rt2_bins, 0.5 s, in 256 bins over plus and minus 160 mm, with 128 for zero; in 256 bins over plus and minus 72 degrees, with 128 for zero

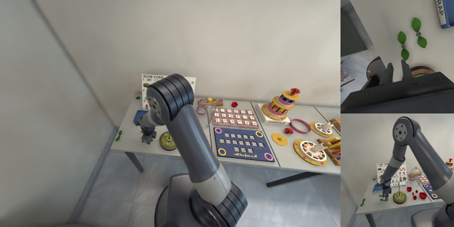R 361 333 66, 1 9 -100, 99 -12 0, 25. Base. Head 6 50. Camera 17 162 779, 64 6 -77, 10 -100 0

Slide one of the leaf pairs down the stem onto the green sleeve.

0 156 164 119 120 129 121 197 128 128 128 128 128
